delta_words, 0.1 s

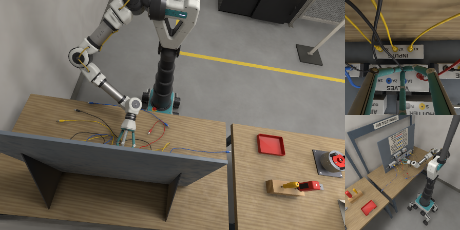R -131 1045 250, -14 28 -95, 84 -48 -27, 4, tips 0 -6 199, 7 5 198, -9 5 197. Base. Camera 1964, 12 89 44, 99 -13 0

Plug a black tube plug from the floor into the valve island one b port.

R up 4 near 4 tipaway 0 open 1t500512496i483490492m516491493 B500500500
